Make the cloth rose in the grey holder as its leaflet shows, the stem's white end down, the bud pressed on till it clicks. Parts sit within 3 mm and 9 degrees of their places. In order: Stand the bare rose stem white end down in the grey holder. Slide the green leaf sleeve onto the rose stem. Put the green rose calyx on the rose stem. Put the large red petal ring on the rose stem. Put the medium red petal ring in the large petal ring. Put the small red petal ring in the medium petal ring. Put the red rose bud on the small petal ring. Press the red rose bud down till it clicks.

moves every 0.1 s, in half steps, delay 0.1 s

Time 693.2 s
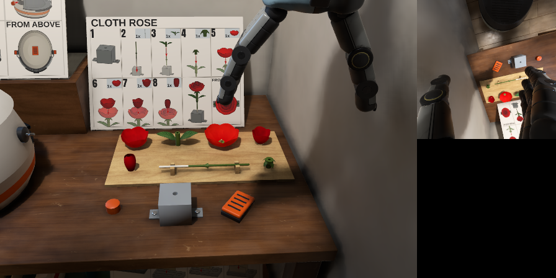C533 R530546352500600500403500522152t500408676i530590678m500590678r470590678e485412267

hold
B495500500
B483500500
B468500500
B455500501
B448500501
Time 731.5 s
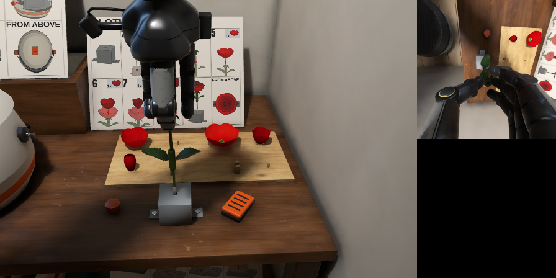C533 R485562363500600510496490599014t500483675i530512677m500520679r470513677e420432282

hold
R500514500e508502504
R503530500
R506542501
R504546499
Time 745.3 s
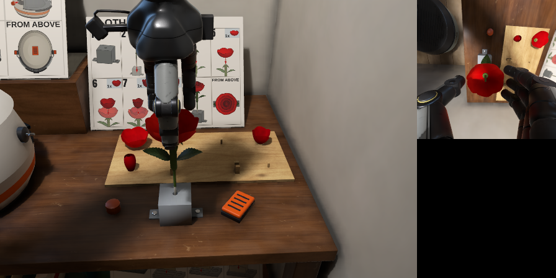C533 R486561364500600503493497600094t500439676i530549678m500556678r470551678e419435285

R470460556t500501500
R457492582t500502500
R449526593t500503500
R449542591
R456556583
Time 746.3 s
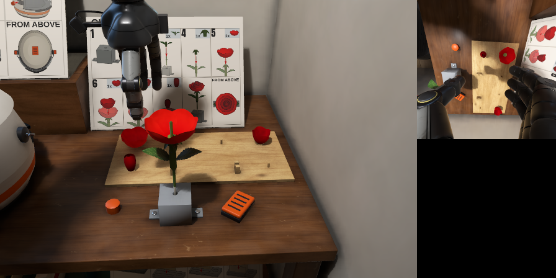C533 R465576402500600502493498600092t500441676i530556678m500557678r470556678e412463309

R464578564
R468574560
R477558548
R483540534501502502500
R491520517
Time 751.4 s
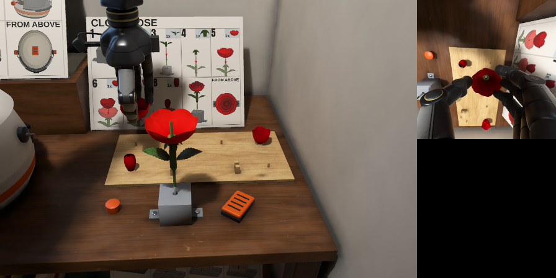C533 R460583413500600504493496600060t500458675i530526678m500541678r470527678e413470314

R549426433e511434456
R553428431e514436456
R556432428e515438455
R558438424e518440455
R560446420e520446454
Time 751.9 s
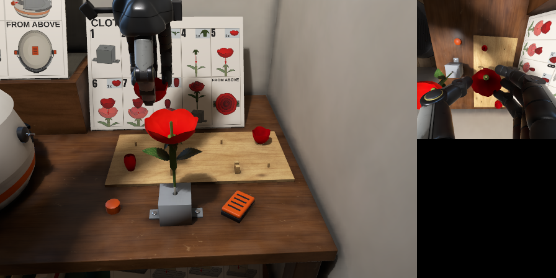C533 R474564395499600504493495600060t500458675i530526678m500541678r470527678e416451301

R560458420e522452457
R556470426e522460463
R544480443e517470474
R530488461e510484484
R515494480e503494495
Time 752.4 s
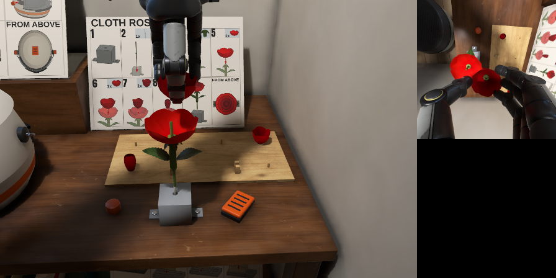C533 R488553376499600504493496600060t500458675i530526678m500541678r470527678e422438290

hold
hold
R500502500499502498500
R500500500
hold
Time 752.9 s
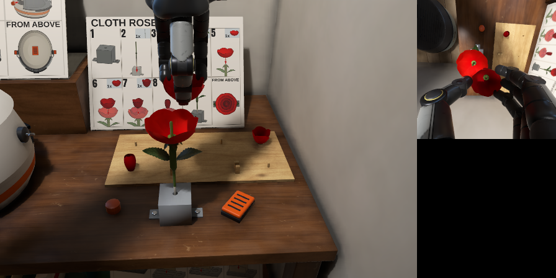C533 R490553373500600503493497600060t500458675i530526678m500541678r470527678e422437289

R499500498
R494502489
R490502477
R482504464
R478506456e493476465
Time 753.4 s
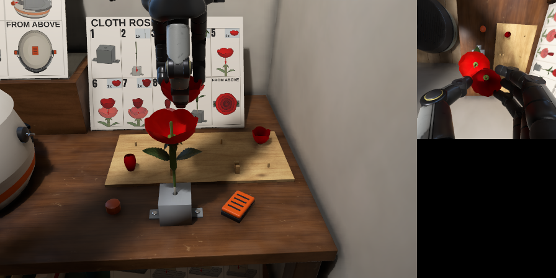C533 R489553371500600503494497600060t500458675i530526678m500541678r470527678e421436287

R482512464
R490514477
R495512491
hold
hold
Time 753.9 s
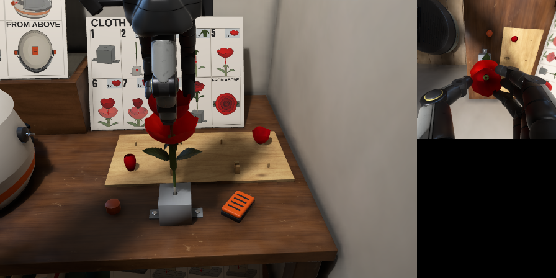C533 R485556363500600503494497600060t500458675i530526678m500541678r470527678e419433282

hold
hold
R500502500
R501504502t500513498i500493499r500491498
R500508503
R500510500
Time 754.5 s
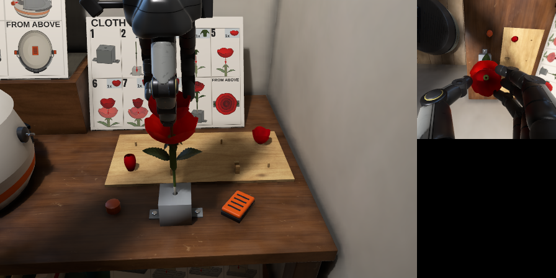C533 R485557364500600503494497600060t500458675i530526678m500541678r470527678e419433282

R499510498
R502510499
R502512499
R500512500
R500510500
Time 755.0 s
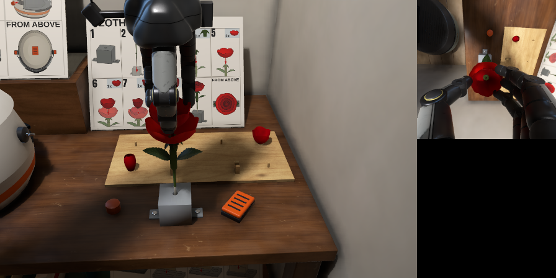C533 R485560363500600503493497600060t500457676i530526678m500541678r470527678e419434284

R500506500
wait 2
Rt500511498i500495498m500495499r500493498
R500500500500498500500t500504500i500498500m500498500r500497500
Rt500499500i500501500m500501500r500501500
hold
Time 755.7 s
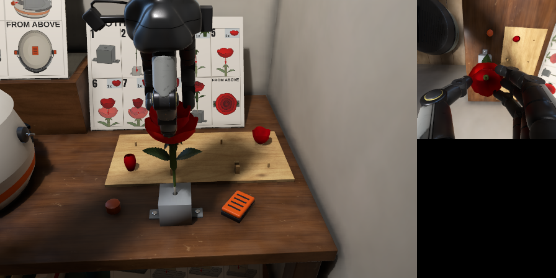C533 R485561363500600503493497600061t500457676i530526678m500541678r470527678e419435285

Ri500501500m500501500r500501500
R500498500t500499500i500501500m500501500r500501500
R500484500t500498500i500503500m500503500r500503500
R504470505t500493500i500509500m500506500r500509500
R521468524t500490500i500514500m500509501r500515500
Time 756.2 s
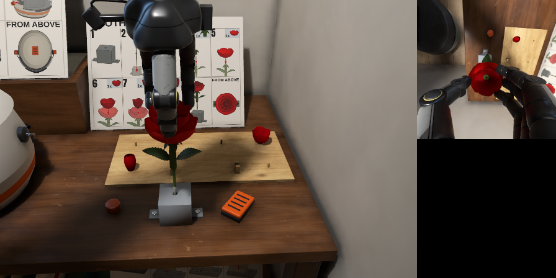C533 R485559364500600503493497600066t500454676i530529678m500544678r470531678e419434283

R540476548t500492500i500516500r500516500e526518533
R556494568t500497500i500513500m500504500
R563510578m500501500
R563528580t500502500m500499500
R563542578t500503500m500498500
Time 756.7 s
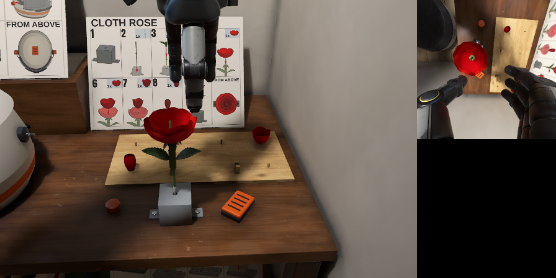C533 R496555377500600503493497600082t500447676i530547679m500552678r470547678e426441295

R559552573503500500500m500497500e552564566
R557558570e554564559
R555562567
R552564566
R555564567504500499500
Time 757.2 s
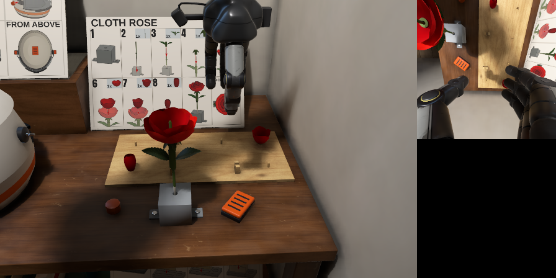C533 R512569396500600502493498600077t500449676i530548679m500549678r470548678e439460313

R555564567
R552564566
R552564566
R549562563e571584529
R547556557
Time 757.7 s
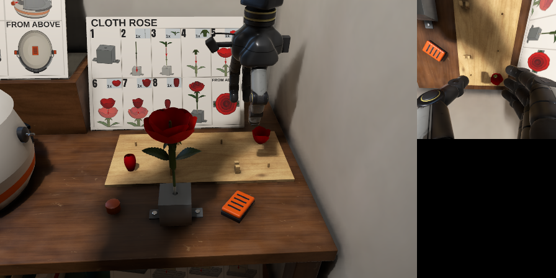C533 R527588416500600503493497600076t500449676i530548679m500549678r470548678e459489328

R536542543506500501500
R522528528
R510512515
hold
hold
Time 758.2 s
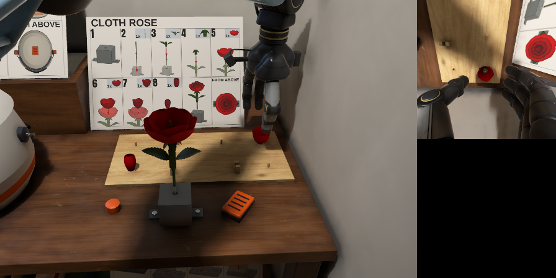C533 R534596424499600504493496600076t500449676i530548679m500549678r470548678e468500330

hold
hold
R500512500t500502500i500498500m500498500r500498500
R500526497t500505500i500495500m500495500r500495500
R502540496
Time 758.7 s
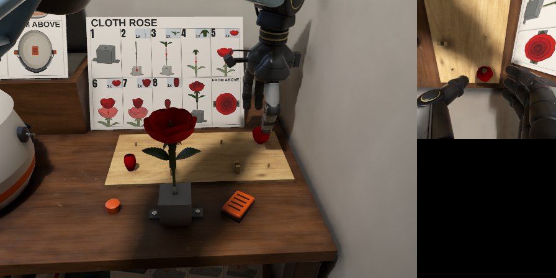C533 R534597424500600505493495600076t500449676i530548679m500548678r470548678e468500330

R501544494t500505500i500495500m500495500r500495500
R501540494t500505500i500495500m500495500r500495500
R502532496t500505500m500495500
R502516499i500498499m500498499
Rt500501500i500498500m500499500
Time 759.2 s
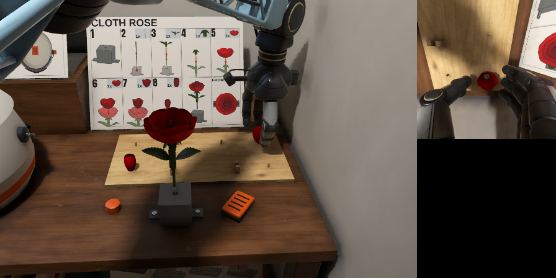C533 R534607423499600505493495600061t500456676i530541679m500541678r470540678e468504331

Rt500501500i500499500m500499500
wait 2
Rt500503500i500496500m500497500r500496500
Rt500507500i500493500m500493500r500493500
R499498498t500510500i500494500m500490500r500490500
Rt500505500i500494500m500495500r500494500
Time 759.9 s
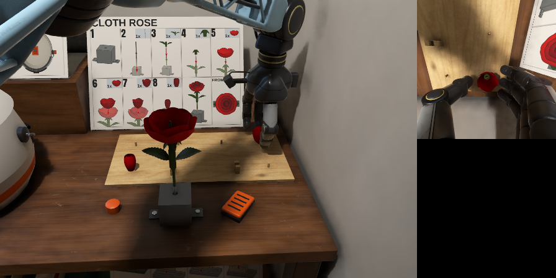C533 R534608423499600505493495600053t500460676i530536678m500537678r470536678e468505331

Rt500505500i500494500m500495500r500495500
Rt500502499i500499499m500498499r500499499
Rt500506498i500499499m500496499r500498499
R500500500t500509498i500498499m500495499r500497499
Rm500494498r500497499
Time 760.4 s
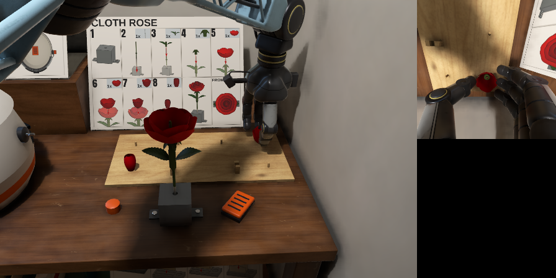C533 R534608423499600505493495600042t500466676i530530678m500532678r470529678e467504331

Rt500509498i500497499m500492498r500496499
R500492500i500497500m500490498
R500478500r500498500
R500462500
R500448500i500499500m500489498r500499500
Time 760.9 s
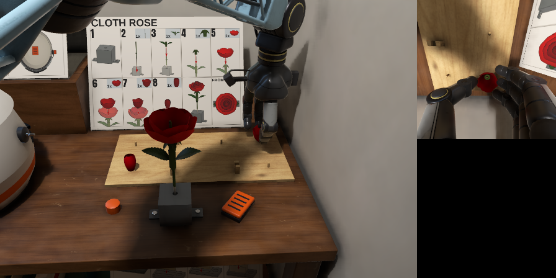C533 R534605423500600505493495600041t500469675i530526677m500533679r470525677e467502331

R494434492
R482418481e474432483
R468414462t500506499m500490498e454412477
R452424446e437404471
R444434438e429404464
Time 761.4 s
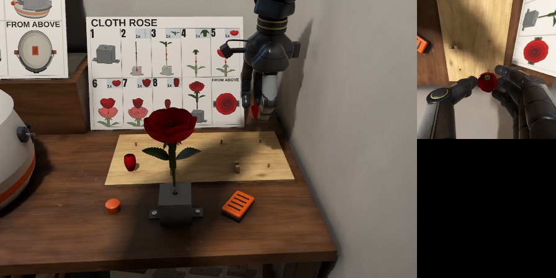C533 R531587419499600506493494600041t500469675i530526677m500533679r470524677e461488327

R441438434t500505499i500501500m500491498r500501501e428410460
R441438432497502500500m500492498e433414456
R441440432e436420451
R441440432t500504499e441424447
R440442430e443428443
